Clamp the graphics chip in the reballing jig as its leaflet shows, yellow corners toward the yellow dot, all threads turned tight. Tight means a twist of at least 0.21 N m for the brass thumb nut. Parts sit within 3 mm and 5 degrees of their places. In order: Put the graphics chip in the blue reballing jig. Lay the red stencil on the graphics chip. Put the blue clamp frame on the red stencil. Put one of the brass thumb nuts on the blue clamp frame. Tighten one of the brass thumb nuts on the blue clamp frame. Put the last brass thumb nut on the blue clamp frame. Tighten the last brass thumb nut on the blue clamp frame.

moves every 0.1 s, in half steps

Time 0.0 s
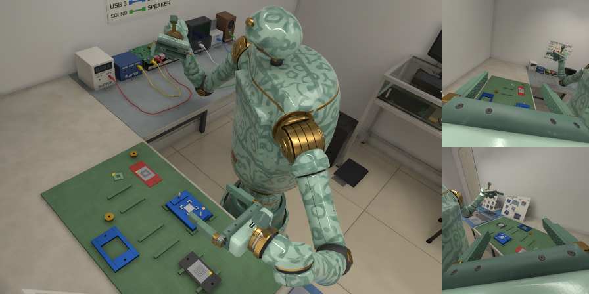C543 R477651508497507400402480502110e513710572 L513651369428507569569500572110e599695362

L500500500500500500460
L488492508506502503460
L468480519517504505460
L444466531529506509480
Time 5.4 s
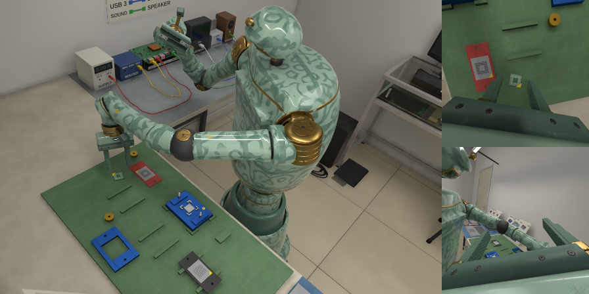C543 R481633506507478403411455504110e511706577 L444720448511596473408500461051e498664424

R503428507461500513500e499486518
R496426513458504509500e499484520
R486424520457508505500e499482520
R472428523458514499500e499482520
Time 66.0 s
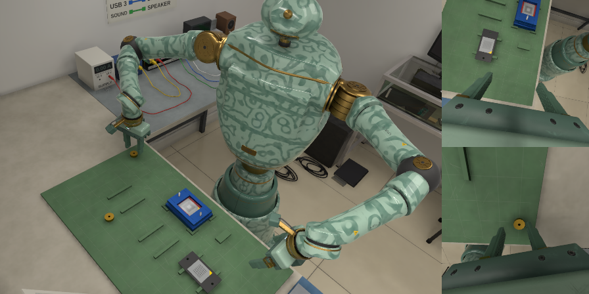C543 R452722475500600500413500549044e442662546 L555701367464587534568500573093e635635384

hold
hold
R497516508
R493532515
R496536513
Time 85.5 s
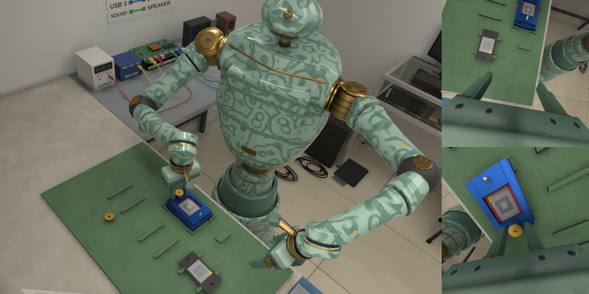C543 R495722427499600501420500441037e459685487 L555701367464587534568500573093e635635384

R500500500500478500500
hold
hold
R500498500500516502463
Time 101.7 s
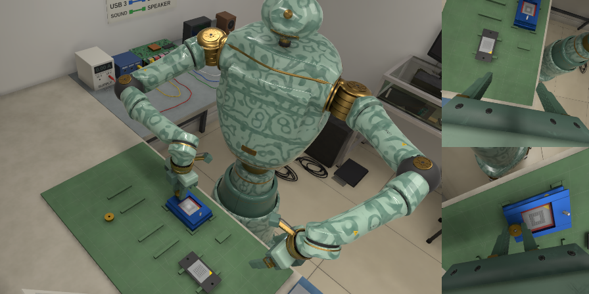C543 R495722427498600500562501422025e449663482 L555701367464587534568500573093e634635384

R500500502500530500500
R500500502500554500500
R500500502500538500500
R500500502500514500500
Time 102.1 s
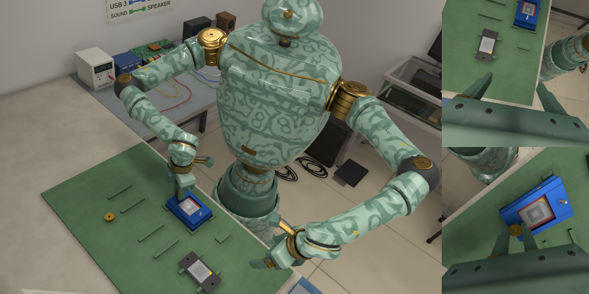C543 R495722427499600500541501409025e449661482 L555701367464587534568500573093e634635384

hold
hold
R500500502500530502500
R500500502500554502500
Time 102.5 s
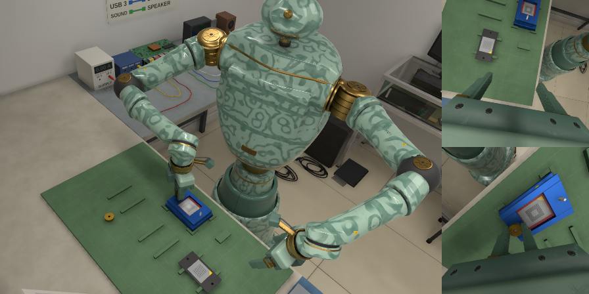C543 R495722427498600500532501405025e449661482 L555701367464587534568500573093e634635384

R500500502500540500500
R500500502500516500500
hold
hold
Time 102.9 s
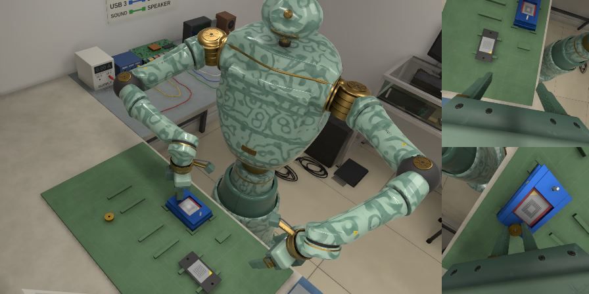C543 R495722427498600500516501401025e449660482 L555701367464587534568500573093e634635384

R500500502500504500515
hold
hold
hold
hold
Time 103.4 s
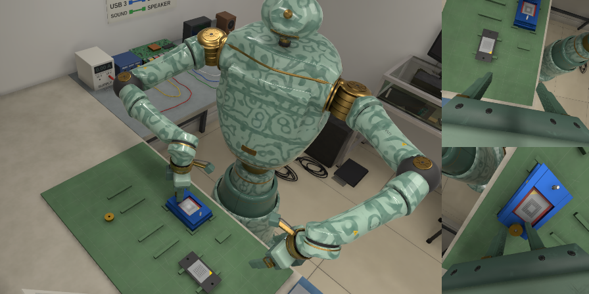C543 R495723427499600500514501401040e449660482 L555701367464587534568500573093e634635384

hold
hold
hold
R502498500
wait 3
R498478500500496500504
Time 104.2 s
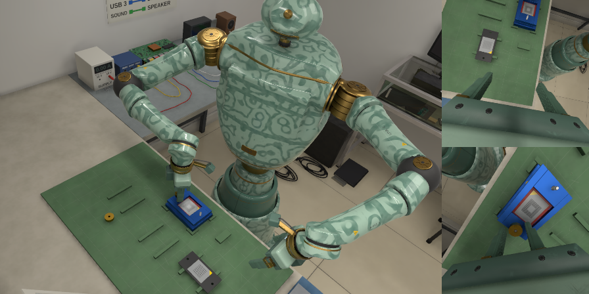C543 R495722427499600501515501401042e449660482 L555701367464587534568500573093e634635384

R490458496500488500500
R464456486500460500500e490486508
R434466472500428500500e489500516
R419478465500410498500e491506517
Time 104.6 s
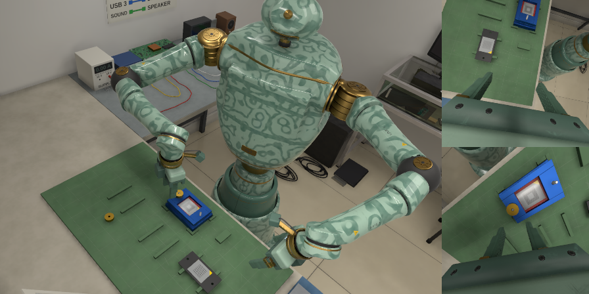C543 R485713423499600500551501414044e447657483 L555701367464587534568500573093e635635384

R415486463500406500500e496510511
R413492462500402500500e501514506
R413496462500402500500e506516501
R413502462498402502500
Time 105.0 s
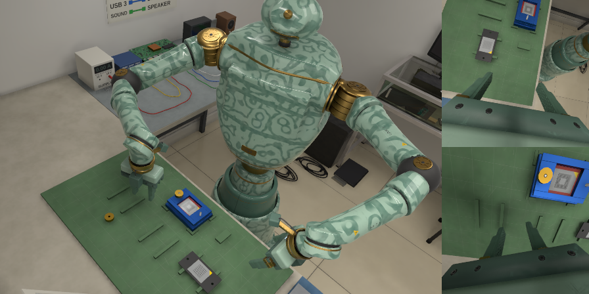C543 R466712415500600500595500470044e447660485 L555700367464587534568500573093e635635384

R413506462498402502500
R413514464500404502500
R417520465499410504500
R438538473498430502500
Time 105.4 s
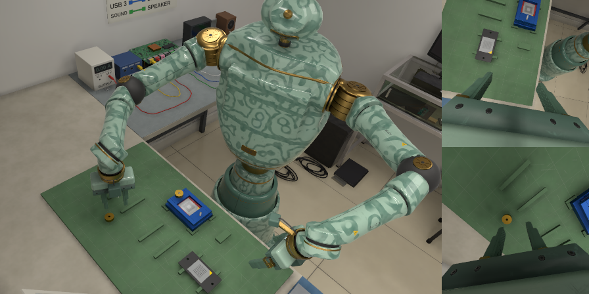C543 R448716407500600501593500537044e451663480 L555701367464587534568500573093e634635384

R462552483498456502500
R481550493497478504500
R494538497
R500522498
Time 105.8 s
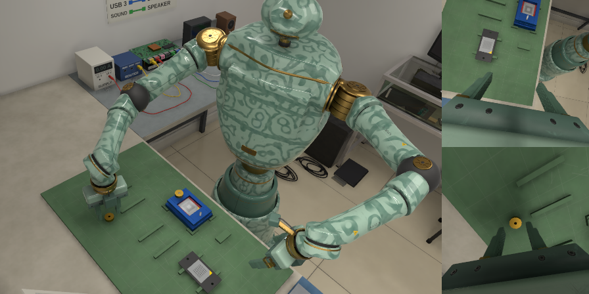C543 R444725406499600500586501551044e455667478 L555701367464587534568500573093e634635384

hold
hold
hold
hold
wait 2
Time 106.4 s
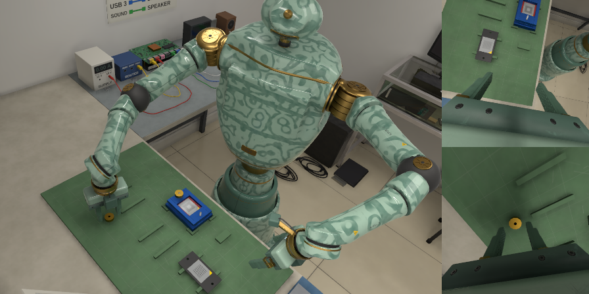C543 R444726406499600500586501550044e455668478 L555701367464587534568500573093e634635384

R499512508500500498500
R496524511
R496526510
R499522504
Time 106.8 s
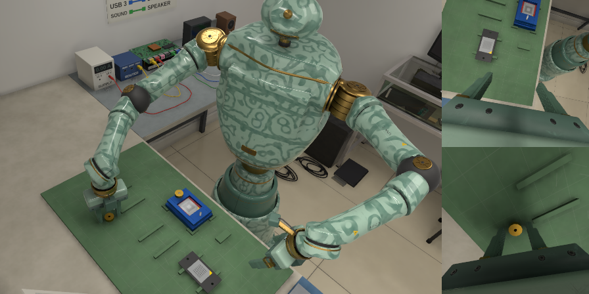C543 R444731407500600500586500550044e455669479 L555701367464587534568500573093e634635384

R502512502
R502502500
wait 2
R500498500500500500460
R500498500500500500460
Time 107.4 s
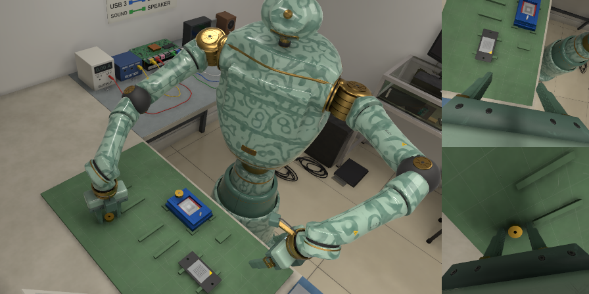C543 R444732407499600500586501550042e455670479 L555701367464587534568500573093e634635384

R500498502500500500460
R502500502500500500490
R502500500500500500490
R502500500500500500490
hold
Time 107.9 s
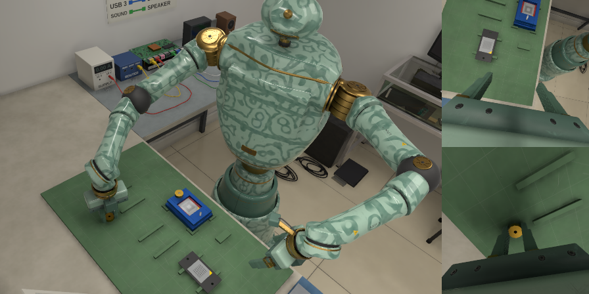C543 R444732407499600500586501550025e455670479 L555701367464587534568500573093e634635384

hold
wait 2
R500476500
R502452500500498500500
R510430502500490500500
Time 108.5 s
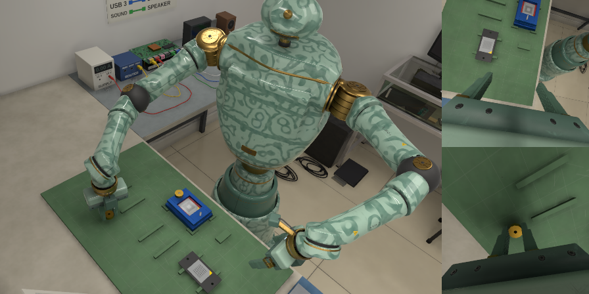C543 R444727407499600500586501551025e454668479 L555701367464587534568500573093e634635384

R526420505500480500500
R556436508500454498500
R585464511502428498500
R601480512502416500500
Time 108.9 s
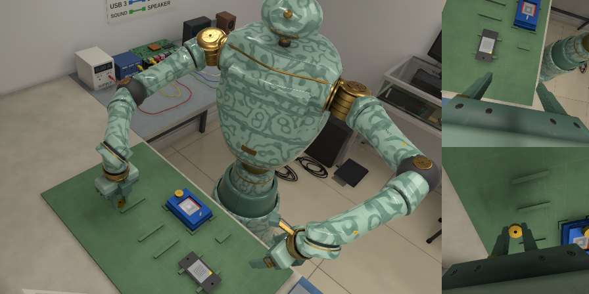C543 R455714408499600499565501576025e451665481 L555701367464587534568500573093e634635384

R605488512500414498500
R605494512500414498500
R605498514502412500500
R605502514502412500500
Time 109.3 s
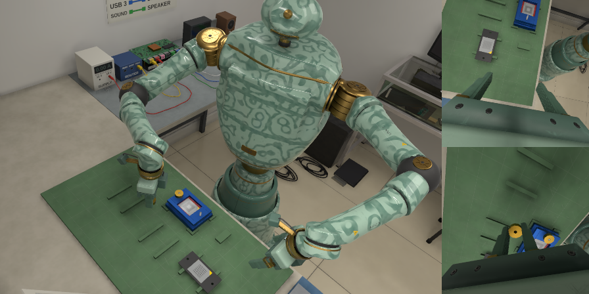C543 R477713411499600500505500600025e454668479 L555701367464587534568500573093e634635384

R605506512500414498500
R601512512500416498500
R600514511500416500500e543534473
R596516511500420500500e547536474
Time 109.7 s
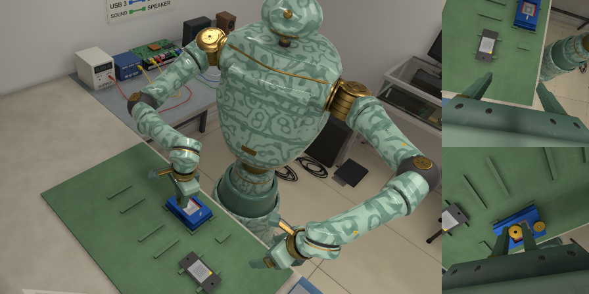C543 R500715413499600500443500582025e462673473 L555701367464587534568500573093e634635384

R586516509500428500500e547530478
R566512507498446498500
R544508506498464498500
R522504504500482500500
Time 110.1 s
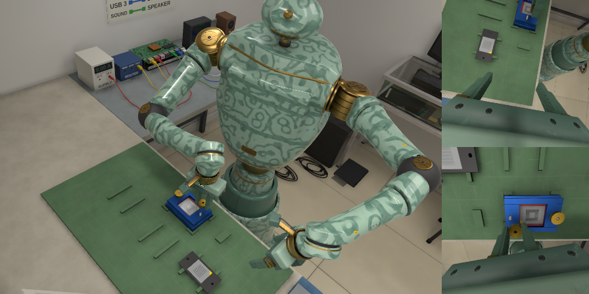C543 R515718415500600500414500551025e470679470 L555701367464587534568500573093e634635384

hold
hold
hold
hold
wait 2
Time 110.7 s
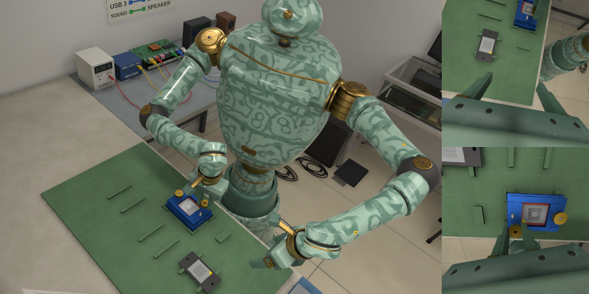C543 R515718415499600500413500549025e471679469 L555701367464587534568500573093e634635384

R492500486
R486502473
R488504476498500500500
R491506482
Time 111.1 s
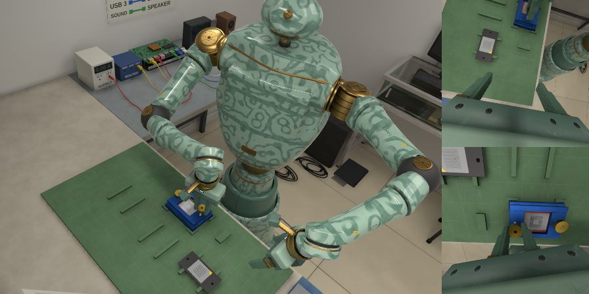C543 R513719410500600500413500550025e472679468 L555701367464587534568500573093e635635384

R495508491
R498508498
hold
hold
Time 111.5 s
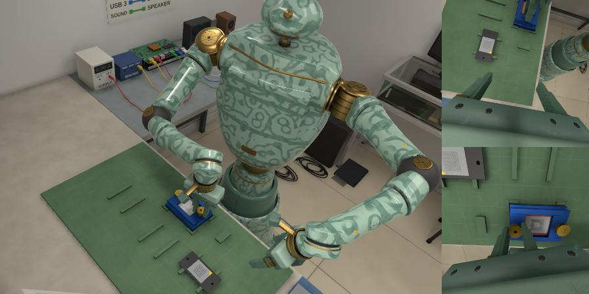C543 R513721409500600499413500550025e473680468 L555701367464587534568500573093e634635384

hold
hold
R500508500
R500514500500502500500
R500510500500516500500
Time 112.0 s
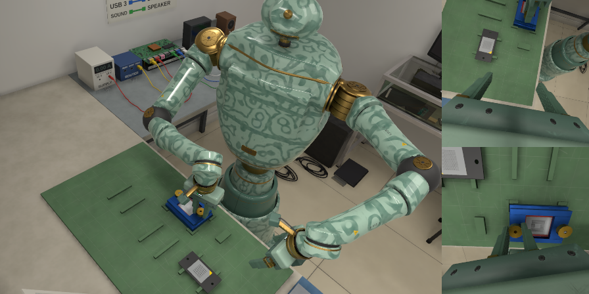C543 R513722409500600499413500550025e473681469 L555701367464587534568500573093e635635384

R500502500500534500500
R500502500500568500500e496496499
R500502500500598500500
R500502500500612500500
